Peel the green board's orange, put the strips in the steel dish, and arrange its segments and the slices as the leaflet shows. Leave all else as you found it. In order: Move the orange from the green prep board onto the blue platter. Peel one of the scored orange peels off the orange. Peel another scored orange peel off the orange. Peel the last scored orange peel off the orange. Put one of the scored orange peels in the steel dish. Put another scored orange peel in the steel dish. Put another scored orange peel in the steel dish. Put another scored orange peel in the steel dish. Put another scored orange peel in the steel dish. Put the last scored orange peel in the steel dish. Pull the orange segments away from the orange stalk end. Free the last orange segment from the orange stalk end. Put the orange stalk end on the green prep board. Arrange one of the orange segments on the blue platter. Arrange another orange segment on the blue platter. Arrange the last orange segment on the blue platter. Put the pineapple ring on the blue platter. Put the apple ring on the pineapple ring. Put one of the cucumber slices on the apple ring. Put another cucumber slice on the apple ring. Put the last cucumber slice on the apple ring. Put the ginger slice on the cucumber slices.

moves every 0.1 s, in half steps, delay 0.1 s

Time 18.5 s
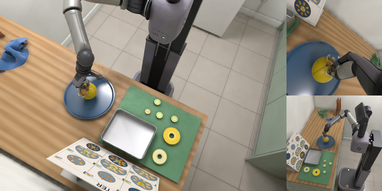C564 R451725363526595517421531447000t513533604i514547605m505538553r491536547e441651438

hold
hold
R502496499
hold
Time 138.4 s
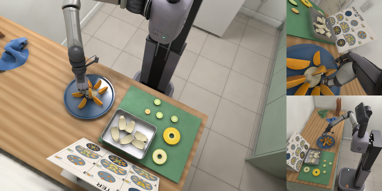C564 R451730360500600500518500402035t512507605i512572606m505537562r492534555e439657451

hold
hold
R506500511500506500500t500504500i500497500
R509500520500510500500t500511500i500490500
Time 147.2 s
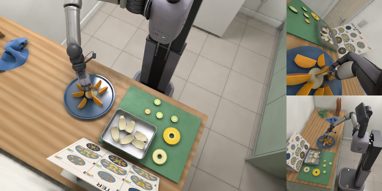C564 R453733364506599485535483408000t512535603i515543605m505537557r492535551e439663458

Rt500501499i499498499r500500498
Rr500500499
R503510501503500501500i499499499m500500501r500500501
R503510501512500504500
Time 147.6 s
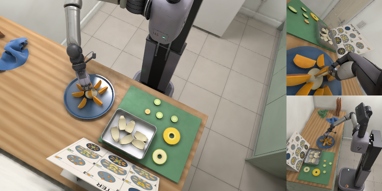C564 R453733364506598483535482408000t510535603i515542605m505537555r492535549e439663459

R504510499521500508500t502501500m500500502
R503512497528500510500
R503512497528500510500
R503514503523500507500r500499501
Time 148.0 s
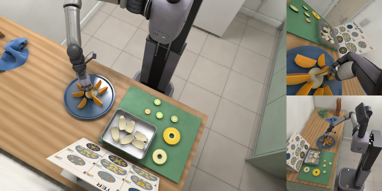C564 R453733364504599490535489407000t510534603i515542604m505537557r492535550e439661456

R504514507
R506514513
R509514514505500503500
R509514516
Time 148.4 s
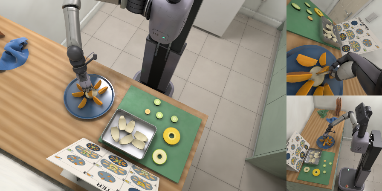C564 R454732364501600499535498406000t511533603i515542604m505537557r492534551e439658452

R509512516i501499500
R509514514
R506514511
hold
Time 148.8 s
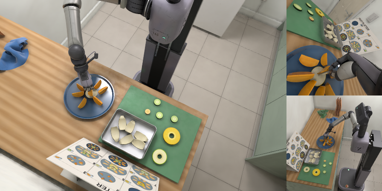C564 R455732365500600499535499406000t511533603i516542604m505537557r492534551e439658454

hold
hold
R501514502
R501514496
R501514491
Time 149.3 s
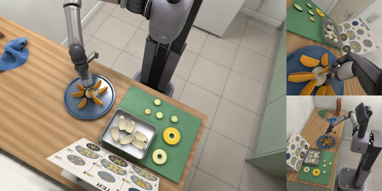C564 R455732365500600499535499406000t511533603i516541604m505537557r492534551e439658454

R500512487
R500510487
R501508485i500499500
R501506483
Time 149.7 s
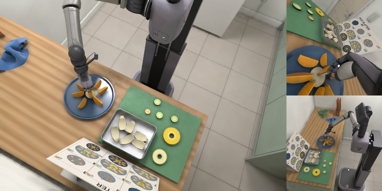C564 R455733364500600500535500406000t511532604i516540604m505537557r492534551e439658452

R499504479
R499504479
R499504479
R500504481i500502500
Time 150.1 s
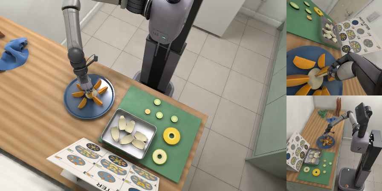C564 R455732361500600500535500406000t511532604i516540604m505537557r492534551e439657449

R499502484i500499499
R499498485t501504498i501496498
R501490489t501508497i501491497r500501499
R502482493t501505498i501494498m500500498r500500498e499502504
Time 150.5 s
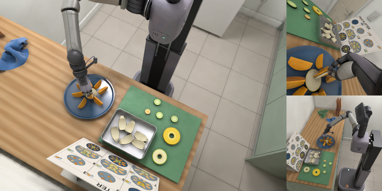C564 R454732358500600500535500406000t512534603i517541604m505537557r492534551e439656446

R502476499t500501499i498501500r500501498
R503480501t500496501i497506502m500500506r500499506
Rt500496501
hold
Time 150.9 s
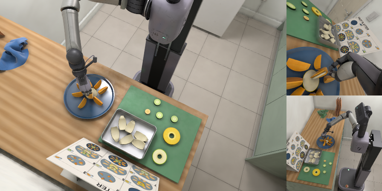C564 R454730358500600500535500406000t511532603i516544606m505536559r492534552e439656446

Ri499500500
Rt501500500i500498499
Rt501497500i500499499
R503498501t501499500i500497499
Rt501495501i499504501
Rt500489501i498515501
Rt500484500i498522500
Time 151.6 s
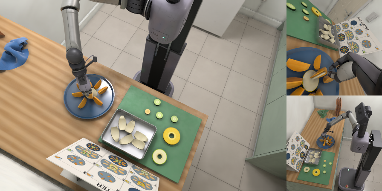C564 R454729358500600500535500406000t512528604i515544605m505537562r492534556e439656447

Rt500486500i499518499
Rt500492500i499511499
hold
Ri500501500
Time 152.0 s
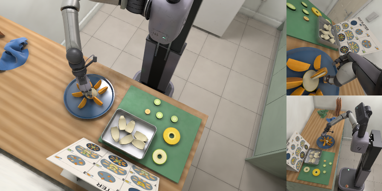C564 R454729358500600500535500406026t512513604i513565605m505537562r492534556e439656447

R502500499502502499500
R501500497508514504500
R503502495515526506500
R502502493520536510500
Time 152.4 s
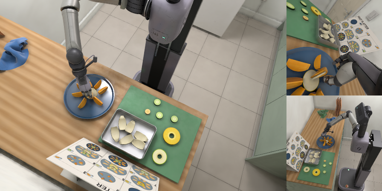C564 R454729358499600502532502405027t512512604i513566605m505537562r492534556e439656446

R501502491523542511500
R499504492523544513500
R499504490523546513500
R497504491523546513500
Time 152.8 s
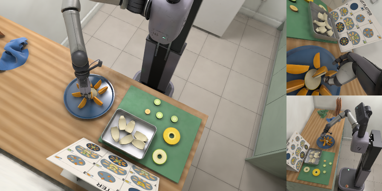C564 R454730357496599515511515402027t512512604i513566605m505537562r492534556e440650440

R497504491521546514500
R497508492521542512500e518482446
R499512496518538511500e516490453
R501518502513526508500e510500465
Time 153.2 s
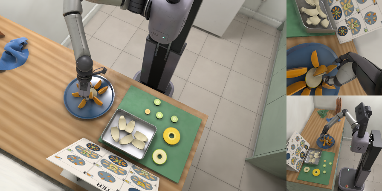C564 R453731356494596527487526404027t512512604i513566605m505537562r492534556e443646431

R500520506
R501522508
R501524510
R501526510
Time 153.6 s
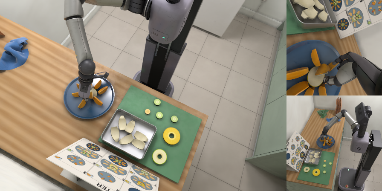C564 R453734357494595532478530407027t512512604i513566605m505537562r492534556e444646427

R501524508
R502518506
hold
hold
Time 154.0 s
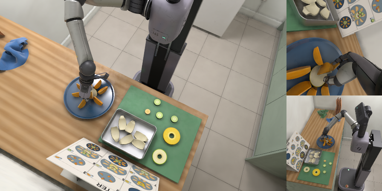C564 R453738358494595532478530407027t512512604i513566605m505537562r492534556e444647426

R503500501
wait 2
Rt501505500i500495500
hold
Rt501505500i500495500
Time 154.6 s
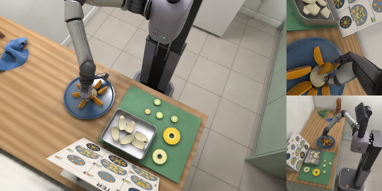C564 R453738358494595532478530407024t512514605i513564605m505537562r492534556e444647426

Rt500504500i500495500
Rt500504500i500495500
Rt500504500i500495500
Rt500504500i500495500
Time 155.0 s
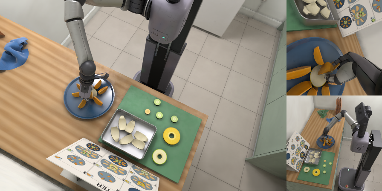C564 R453738358494595532478530407016t513519605i513558605m505537562r492534556e444647426

Rt499500500i500499500
Rt500504499i500495499m500500499r500500499
Rt501509498i501491498m500500497r500500497
Rt501512497i501489497
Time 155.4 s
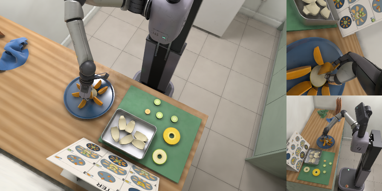C564 R453738358494595532478530407013t513521604i513556605m505537562r492534555e444647426

Rt500510498i501490497m500500497
Rt500507498i501493498m500500497r500500498
Rt500504499r500500498
Rt499495502i499506503m500500504r500500503
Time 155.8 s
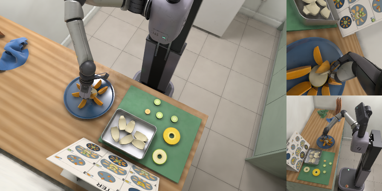C564 R453738358494595532478530407000t513532602i514544602m505537558r492534552e444647426

Rt499497503i499504503
Ri499502502
Rt500503501i500497501
Rt500505500i500496500
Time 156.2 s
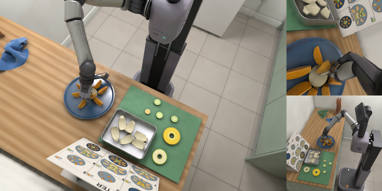C564 R453738358494595532478530407001t512529605i513548605m505537562r492534555e444647426

Rt500506500i501495500
Rt500505500i501495499
Rt500502499
Rt501507497i501492497m500500499r500500499
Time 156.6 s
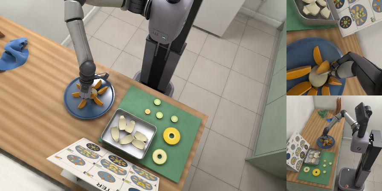C564 R453738358494595532478530407000t512534605i514544606m505537562r492534556e444647426

Ri501492497m500500497r500500497
Rt501506498i501494498
Rm500500497
Rm500500497r500500498
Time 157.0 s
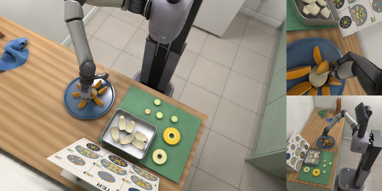C564 R453738358494595532478530407000t512534604i514543605m505537560r492534553e444647426

Rr500500498
Rm500500498
R499492496t500503499i500497499
R494482487t500493501i499508501m500500502r500500502
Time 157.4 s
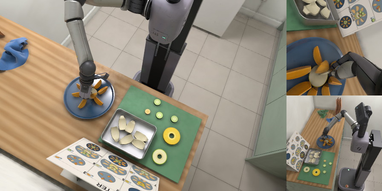C564 R453738358494595532478530407000t512534604i514543605m505537557r492534551e444647426

R492470482t500481501i498520501m500500505r500500504
R497460484t501478500i499523500r500500504
R502458493495508497500i499518499m500499503
R509464503486518496500t500491499i500509499m500500502
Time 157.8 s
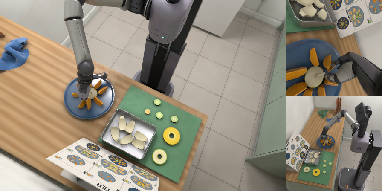C564 R451734356494595532478530407020t513517605i513562606m505537561r492534555e445646426

R512474511477530493500
R516486516472536490500e484510554
R516494516469540489500e482522554
R516498518467540490500
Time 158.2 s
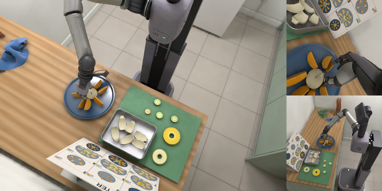C564 R453730357501598521465521409028t513511604i513567605m505537563r492534555e443645431

R516500518467542490500
R516500518467542490500
R516502516467540490500
R515506514469538489500
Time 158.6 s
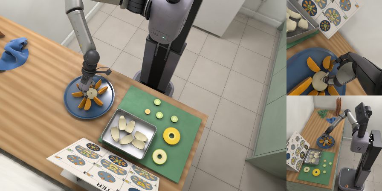C564 R456731359510599503447508416029t513511604i513567605m505537563r492534555e441649440

R514512510476530491500
R512520504
R509526501
R508530497
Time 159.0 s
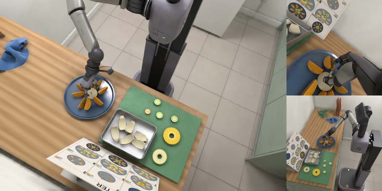C564 R458733360514598489434501425029t513511604i513567605m505537563r492534555e439655444

R507532496
R507530496
R505526496
hold
